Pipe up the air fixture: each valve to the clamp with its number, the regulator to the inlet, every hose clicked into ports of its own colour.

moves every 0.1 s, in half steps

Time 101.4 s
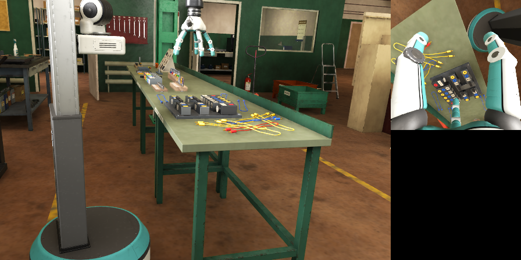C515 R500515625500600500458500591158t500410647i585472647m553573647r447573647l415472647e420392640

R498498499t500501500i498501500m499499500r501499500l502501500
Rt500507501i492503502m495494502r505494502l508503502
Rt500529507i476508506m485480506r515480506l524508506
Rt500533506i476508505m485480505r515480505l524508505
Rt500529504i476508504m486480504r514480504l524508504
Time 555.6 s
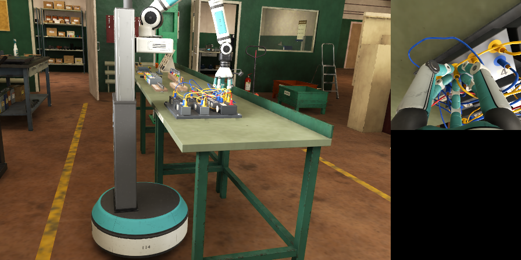C515 R546575735500600500405500469022t500480645i518495647m512515644r489515644l484495644e508418735

R496482500l493499502
R496484500t500501501m501503502r498502502
R496490500m500502502l495500503
Rm499501502r500501502
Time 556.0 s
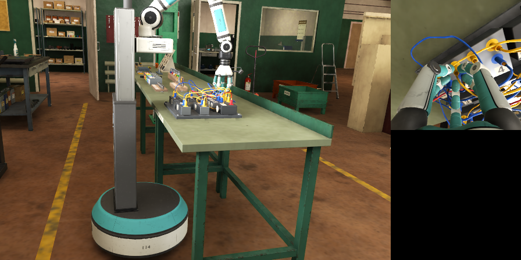C515 R546572735500600500405500469025t500481647i518494647m513517646r487517646l480494646e506416735

Rr501500502l497500502
Rm498500501r501499502l499500502
Rm498499501r502499501
Rt500509500i494502500m496495500r504495500l506501500
Rr504495500l506502500
R498498500t500509500i494502500m496495500r504495500l506502500
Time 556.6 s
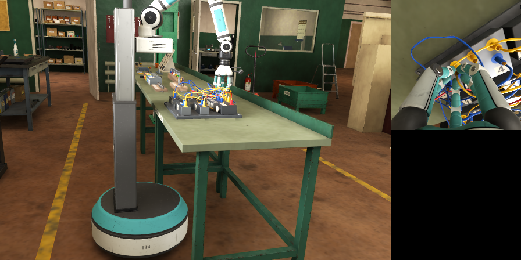C515 R546572735500600500405500469015t500487647i515495647m510514647r490514648l484495647e506416735

Ri494502499m496495499r504495499l506502499
Ri494502499m496495499r504495499l506502499
Ri495501499m496495499r504495499l506502499
Rm497496500
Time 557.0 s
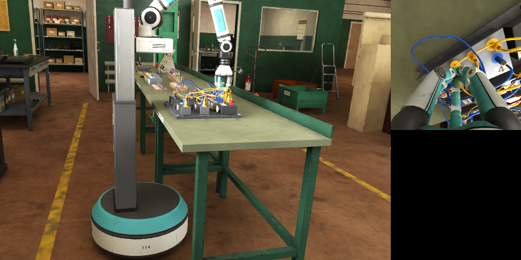C515 R546572735500600500405500469007t500491647i512497648m507510647r493510647l488496648e506416735

hold
hold
Rl504501498
hold
hold
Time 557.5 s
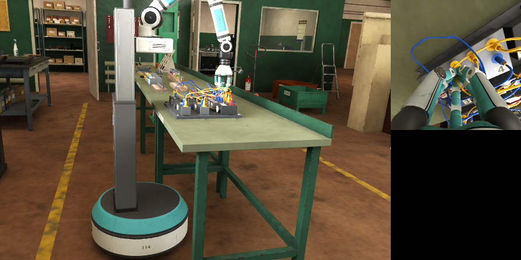C515 R546572735500600500405500469005t500490648i511496648m506509648r494509648l488496648e506416735

hold
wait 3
R498508498
R498516498
R498520500t500502499r501497498
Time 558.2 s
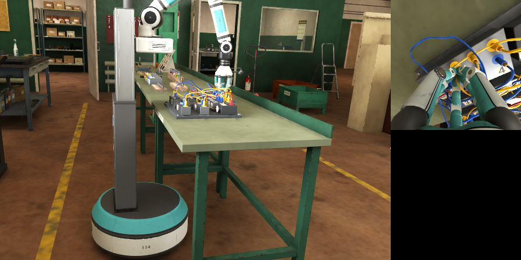C515 R546573735500600500405500469005t500490648i511496648m506509648r495509648l489496648e507417735

R498524500t500503498m498495497r502495497
R496530500t500504497m497493495r502493496
R496534500t500506497m497491495r502491496l505502498
Rt500507497i495502498m497490495r503490496l507502497
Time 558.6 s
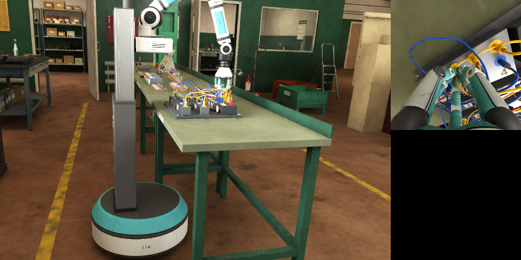C515 R546575735500600500405500469004t500490647i512496648m505508647r495508647l488496648e508418735

Rt500509496i491503496r502492497l510503495
R498518498t500510496i489504495l512504494
R498512498
R496510498
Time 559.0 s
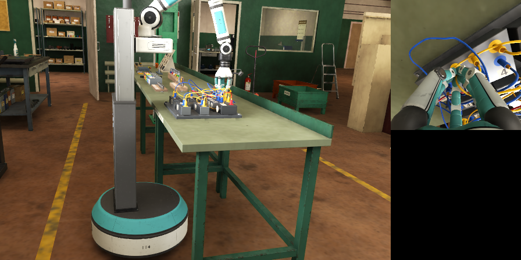C515 R546575735500600500405500469003t500491648i511497649m505508647r495508647l489497648e508418735

hold
hold
Rt500491500i503499501m504505501r496505501l496499501
Ri505498501l495498501
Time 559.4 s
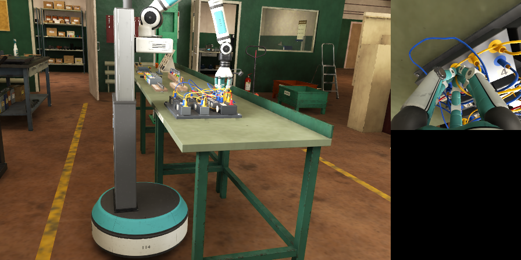C515 R546575735500600500405500469006t500489647i512496649m506509647r494509647l488496649e508418735

Rt500491500i506498501l494498501
Rt500490499i506498500m504505500r496505500l494499500
Rt500490499i501500500m504506500r496506500l498500500
Rt500490498i499500498l500500499
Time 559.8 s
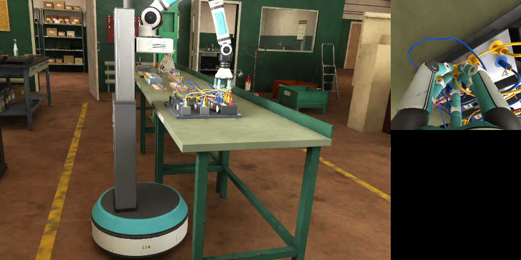C515 R546576735500600500405500469024t500476646i517495649m510514647r490514647l485495648e509419735

Rt500487500m504505500r496505500
Rt500489501m504505500r496504500l500500499
Rt500492501i500500499m503504500l499500499
hold
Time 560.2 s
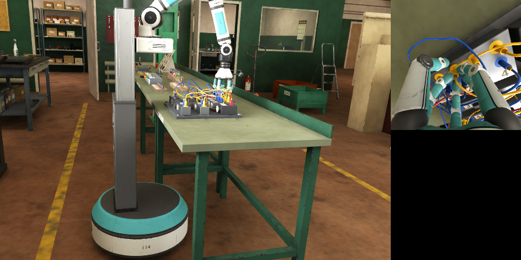C515 R546576735500600500405500469037t500464647i515495647m513517646r488518646l486495647e509419735

hold
hold
R498476500
R500446500
R500412500
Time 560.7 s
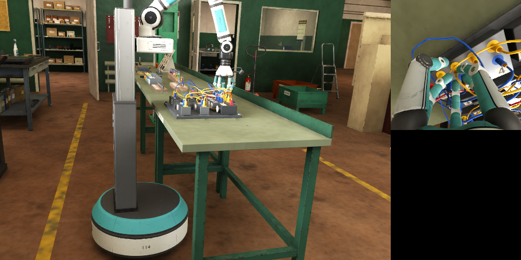C515 R547571735500600500405500469039t500463647i515495647m514518647r486518647l485495647e505415735

R498390500
R498380496
R496384485
R489402454r500501500
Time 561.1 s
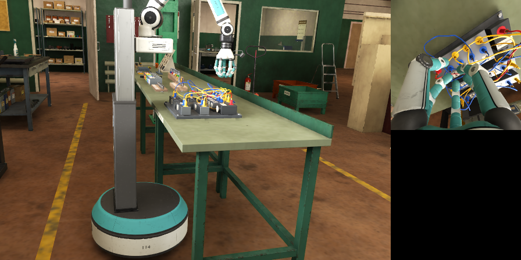C515 R546546734500600500405500469040t500463647i515495647m514519647r486519647l485495647e487400735

R479426421
R473458396
R469486384
R467500380
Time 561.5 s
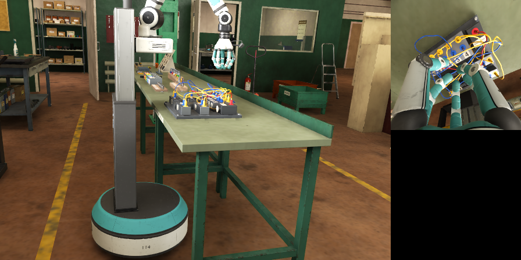C515 R541536713500600500405500469041t500463647i515495647m514519647r486520647l485495647e477395728

R467500380
R467500382
R467500382
R467500382
